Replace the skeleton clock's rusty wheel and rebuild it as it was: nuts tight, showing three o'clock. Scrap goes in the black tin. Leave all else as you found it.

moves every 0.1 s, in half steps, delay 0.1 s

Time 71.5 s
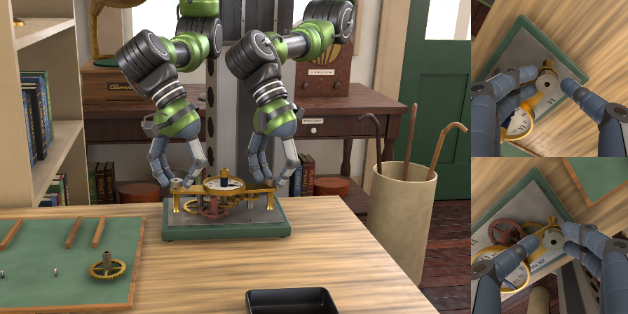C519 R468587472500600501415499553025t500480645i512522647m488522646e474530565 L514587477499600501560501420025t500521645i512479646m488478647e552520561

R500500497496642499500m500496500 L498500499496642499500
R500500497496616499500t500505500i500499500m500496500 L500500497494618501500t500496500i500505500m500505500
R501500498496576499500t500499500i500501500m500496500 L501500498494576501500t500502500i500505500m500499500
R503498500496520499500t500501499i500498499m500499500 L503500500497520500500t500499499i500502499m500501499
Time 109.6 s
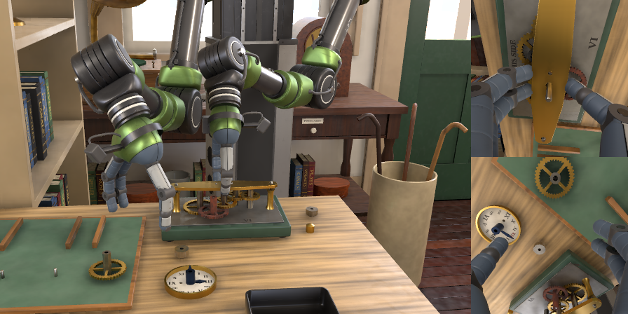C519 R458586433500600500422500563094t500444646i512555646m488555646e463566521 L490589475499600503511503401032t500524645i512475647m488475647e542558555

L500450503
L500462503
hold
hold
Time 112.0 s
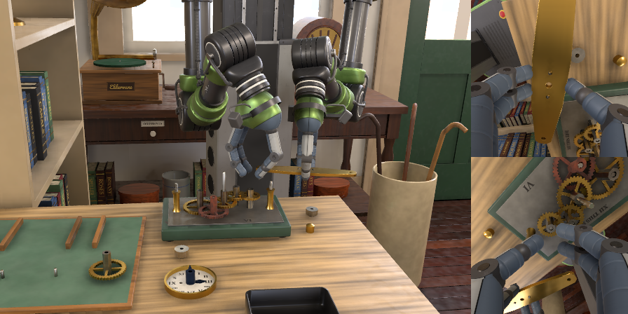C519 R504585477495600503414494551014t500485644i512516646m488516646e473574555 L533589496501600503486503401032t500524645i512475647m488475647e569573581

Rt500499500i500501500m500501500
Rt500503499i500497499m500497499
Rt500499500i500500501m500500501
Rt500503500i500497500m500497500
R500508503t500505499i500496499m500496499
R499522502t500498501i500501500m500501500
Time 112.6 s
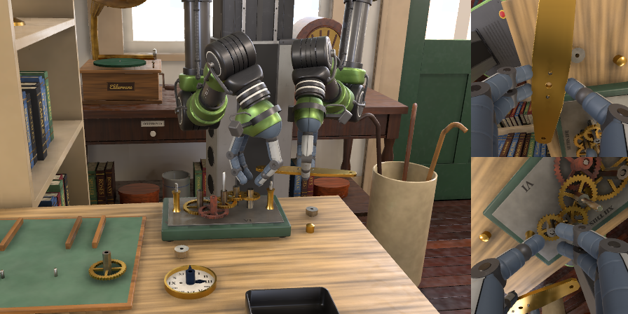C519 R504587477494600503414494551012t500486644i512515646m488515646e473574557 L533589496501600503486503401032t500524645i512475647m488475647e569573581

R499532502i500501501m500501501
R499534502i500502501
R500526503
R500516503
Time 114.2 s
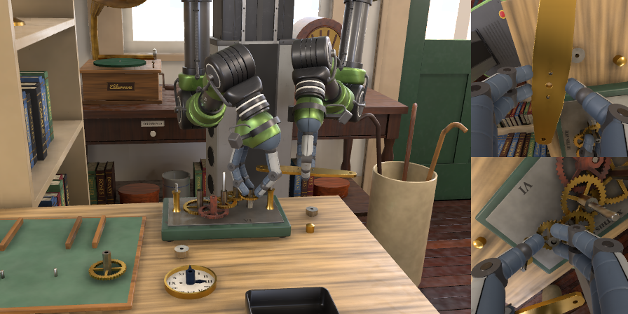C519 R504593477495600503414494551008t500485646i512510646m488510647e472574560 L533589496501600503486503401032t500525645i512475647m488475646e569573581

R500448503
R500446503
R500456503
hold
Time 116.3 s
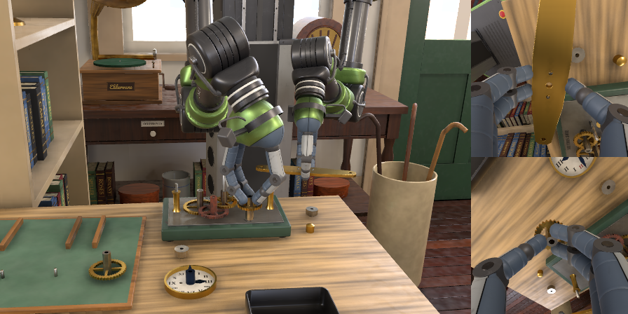C519 R502579432498600503414497551003t500489644i512509646m488508646e478564516 L533589496501600503486503401032t500525645i512475647m488475646e569573581

R498604464
R501600488
R500582500
R500552503
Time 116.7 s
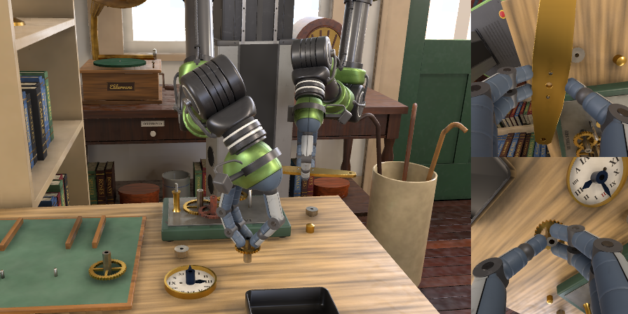C519 R501593423499600503414498551003t500489644i512509646m488508646e477562513 L533589496501600503486503401032t500525645i512475647m488475646e569573581

R500530503
R500514503
hold
R502504504
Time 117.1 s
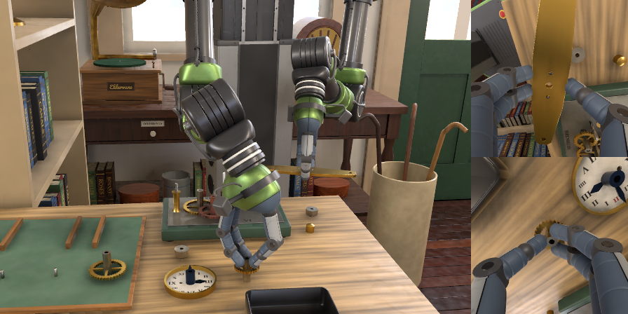C519 R501600423499600502414498551003t500489644i512509646m488508646e477563515 L533589496501600503486503401032t500525645i512475647m488475646e569573581

hold
Rt500501500i500500499m500499500
Rt500498500i500503500m500503500
R500500503t500496501i500505501m500506501
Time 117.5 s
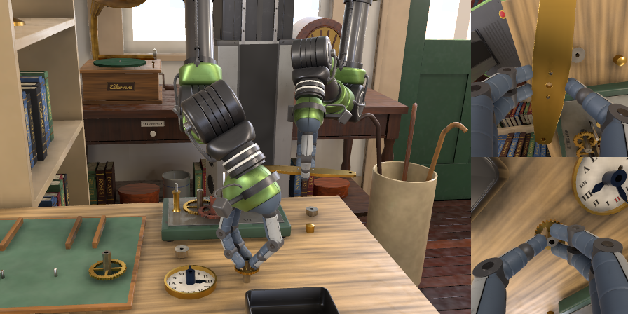C519 R501600423499600502414498551003t500489644i512509646m488508646e477563515 L533589496501600503486503401032t500525645i512475647m488475646e569573581

Rt500496501i500505501
Rm500504501
Rt500497501
Ri500501500m500502500
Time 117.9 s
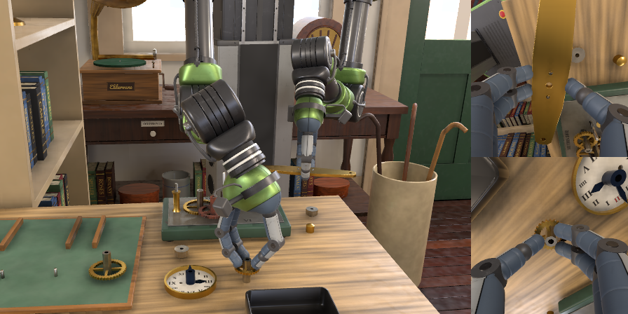C519 R501600423499600502414498551011t500485645i512514646m488513647e477563515 L533589496501600503486503401032t500525645i512475647m488475646e569573581

hold
Rt500498501
hold
hold
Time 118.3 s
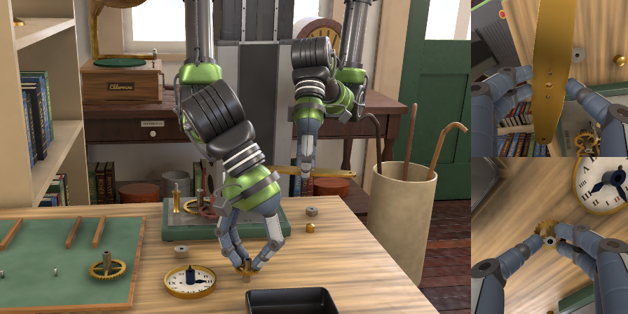C519 R501600423499600502414498551014t500484646i512514646m488515646e477563515 L533589496501600503486503401032t500525645i512475647m488475646e569573581

hold
Rt500499500
R500496503t500501500
R500474503
R501444506
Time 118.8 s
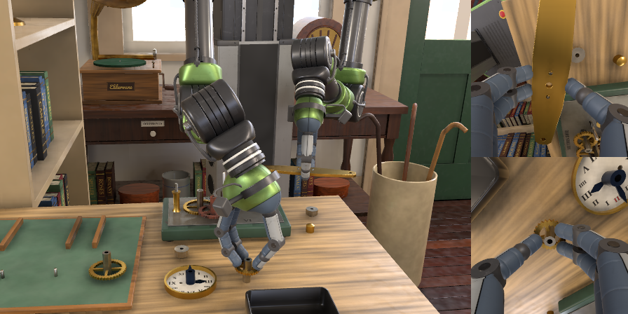C519 R501600423499600502414498551015t500483646i512514646m488515646e477563515 L533589496501600503486503401032t500525645i512475647m488475646e569573581

R500410514498502499500
R499392532500504500500m500499500
R498390558500510500500
R497404584500514503500
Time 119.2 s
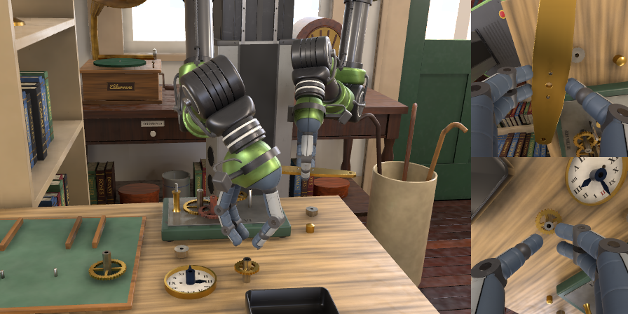C519 R501589425499600501414499552014t500484646i512515646m488515646e477563514 L533589496501600503486503401032t500525645i512475647m488475646e569573581

R495428607502518504500
R495454624502522504500
R493476633503524502500
R491490639503524502500
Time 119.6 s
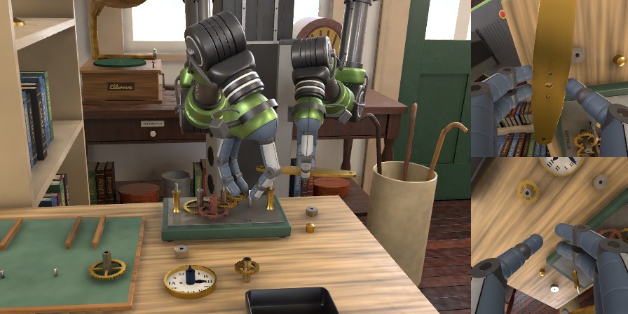C519 R500576439498600502419497559013t500484646i512515646m488514646e477566521 L533589496501600503486503401032t500525645i512475647m488475646e569573581

R490498641503524502500
R493500640503524502500
R493502640503524502500
R493510630503522502500
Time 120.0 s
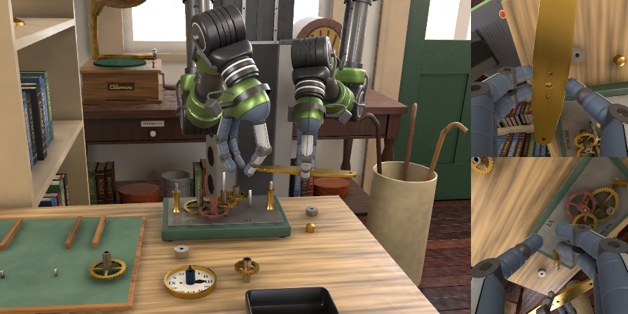C519 R499574461497600503428496569013t500484646i512515646m488514646e476572538 L533589496501600503486503401032t500525645i512475647m488475646e569573581

R495538603503518502500
R497562569503512502500
R498576538
R500570517
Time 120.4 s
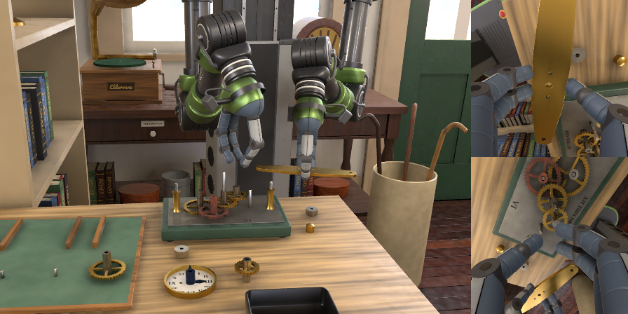C519 R498578478497600504436494576013t500484646i512515646m488514646e473574557 L533589496501600503486503401032t500525645i512475647m488475646e569573581

R498548506
hold
hold
hold
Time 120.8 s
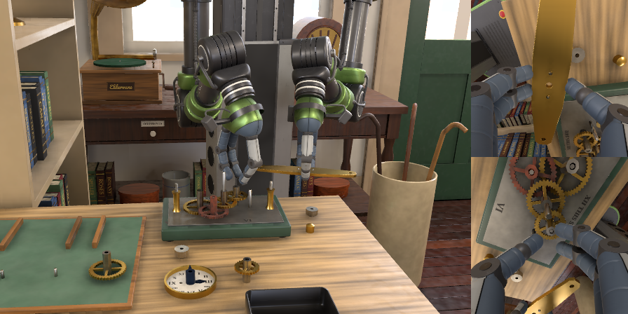C519 R497587480496600505436493577013t500484646i512515646m488514646e471574564 L533589496501600503486503401032t500525645i512475647m488475646e569573581

hold
R500514503
R502528501
R500536503 Lt500483495
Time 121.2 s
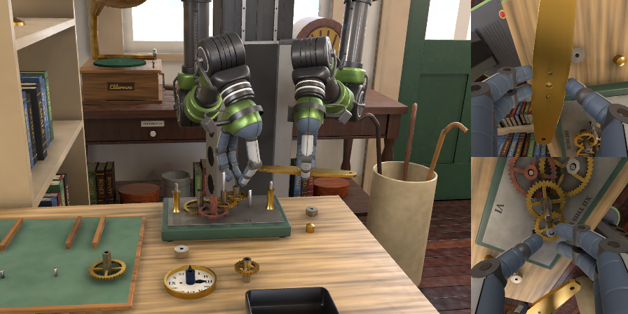C519 R497588480496600505436493577013t500484646i512515646m488514646e471574564 L533589496501600503486503401032t500525645i512475647m488475646e569573581

R499532502
R499522502
hold
hold
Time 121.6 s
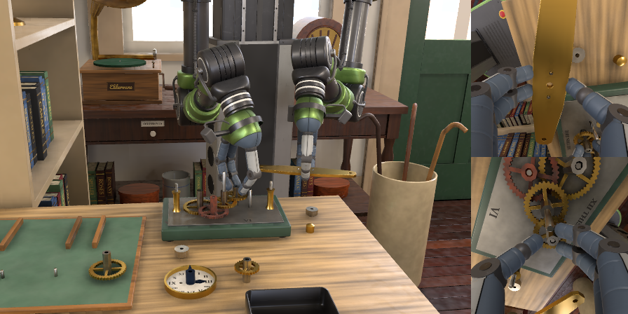C519 R497593480496600505436493577013t500484646i512515646m488514646e470574566 L533589496501600503486503401032t500525646i512476646m488476646e569573581

Rt500506499i500496500m500496500
Rm500495500
Rt500506500i500495500m500495500
Rt500505500i500495500m500495500
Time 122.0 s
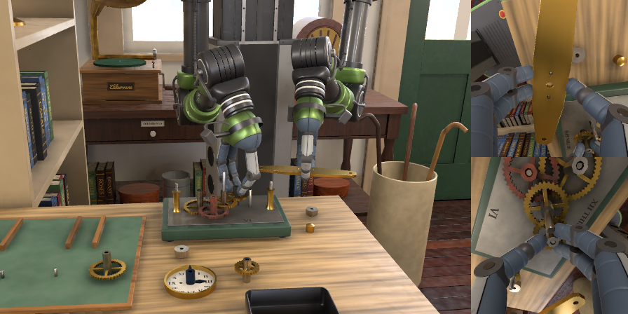C519 R497593480496600505436493577006t500489645i512512647m488511647e470574567 L533589496501600503486503401032t500525646i512476646m488476646e569573581

Rt500499500i500499500m500495500
Rm500494500
Rt500505498i500497498m500497498
Rt500507498i500496499
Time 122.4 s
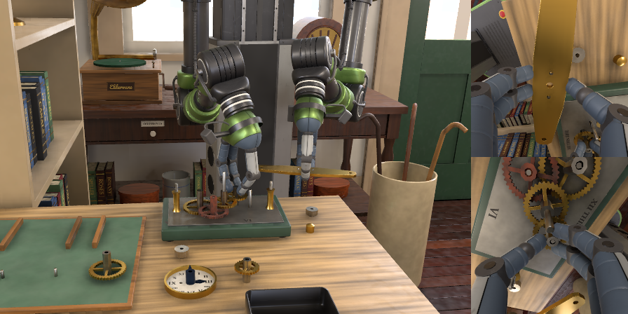C519 R497593480496600505436493577004t500488646i512511647m488508648e470574567 L533589496501600503486503401032t500525646i512476646m488476646e569573581

R502500501
R502494501
R500484503
R500466503i500496498
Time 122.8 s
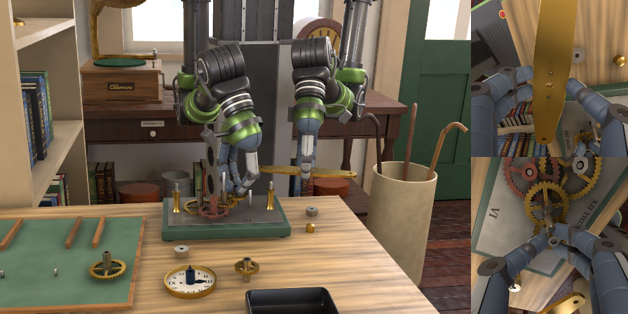C519 R497593480496600505436493577002t500491645i512511647m488510647e470574567 L533589496501600503486503401032t500525646i512476646m488476646e569573581

R500452503
R500446503
R500450503m500496498
R500464503
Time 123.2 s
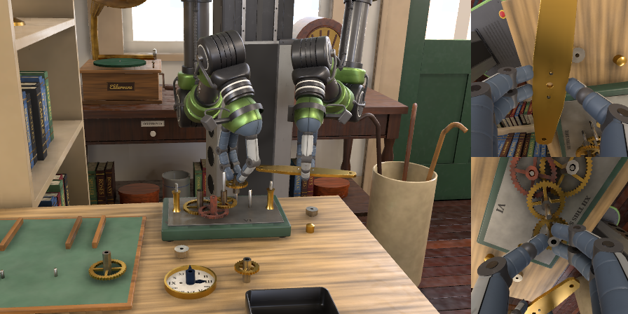C519 R497586480496600505436494577002t500491646i512511647m488510647e471574563 L533589496501600503486503401032t500525646i512476646m488476646e569573581

hold
Rt500505498m500496499
hold
hold
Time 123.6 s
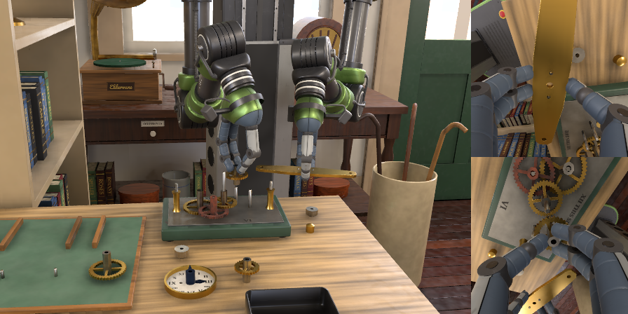C519 R497582480496600505436494577002t500491645i512511647m488509647e472574561 L533589496501600503486503401032t500525646i512476646m488476646e569573581

R509486487i500495499
R518472468
R534472431500498500500i500495498
R549482400t500506498
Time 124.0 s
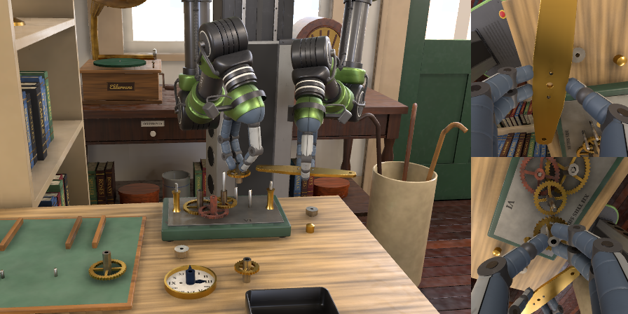C519 R499579477496600505436494577002t500491645i512510647m488509647e473574557 L533589496501600503486503401032t500525646i512476646m488476646e569573581

R560494378500496500500 Lt500481494m500515496
R564502369500496500500m500495498
R561518374500496500500
R557540386
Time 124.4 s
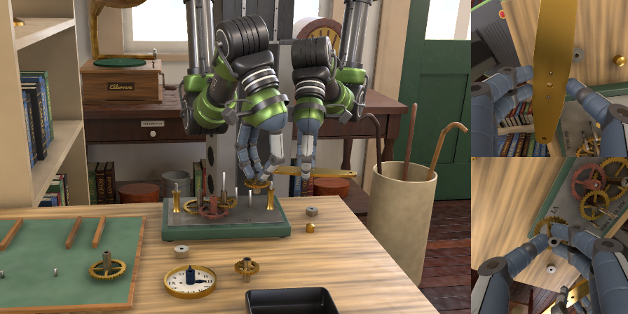C519 R508579458496600506435493576002t500491646i512510647m488509647e478572539 L533589496501600503486503401032t500525646i512476646m488476646e569573581

R541578419
R525606451498498499500
R511610481
R502594497
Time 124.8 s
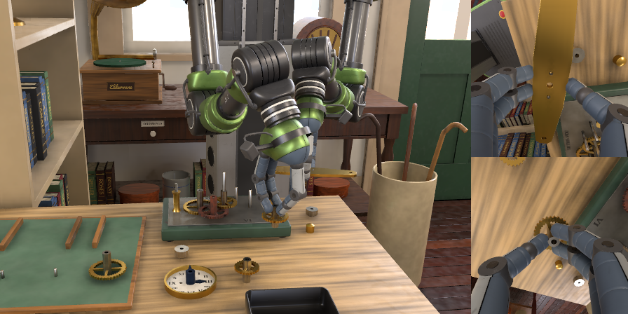C519 R514590445496600507434492575002t500491646i512510647m488509647e482569529 L533589496501600503486503401032t500525646i512476646m488476646e569573581

R500562503
R499536504
R500516503
R500508503
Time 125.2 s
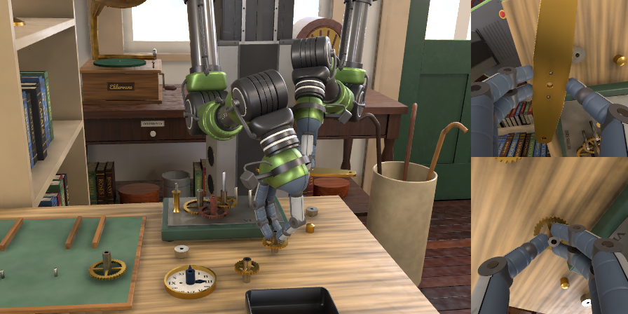C519 R514600445496600506434493575002t500491646i512510647m488509647e480570533 L533589496501600503486503401032t500525646i512476646m488476646e569573581

R500504503
R500504503
R500502503t500502499i500497499m500498499
Rt500497499i500501499m500502499
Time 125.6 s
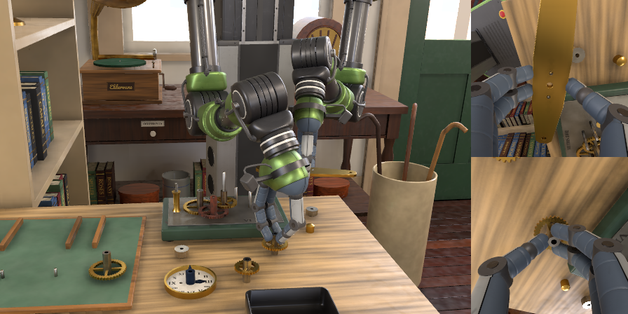C519 R514601444496600506434493575002t500491646i512510647m488509647e480570533 L533589496501600503486503401032t500525646i512476646m488476646e569573581

Rt500494500i500504500m500505500
Rt500494500i500504500m500505500
Ri500504500m500505500
Ri500502500m500502500
